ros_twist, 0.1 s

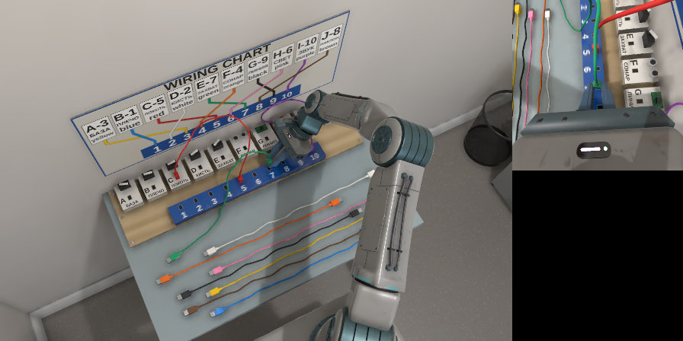R 598 -102 80, -1 59 -81, 100 1 0, 14. Base. Camera 41 237 1358, 39 -20 -90, -44 -90 1

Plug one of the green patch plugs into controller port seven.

twist: {linear: {x: 0.002, y: 0.001, z: -0.027}, angular: {x: 0.00, y: 0.00, z: 0.00}}
gripper: {position: 0.000}
cmd_vel: {linear: {x: 0.000, y: 0.000}, angular: {z: 0.00}}
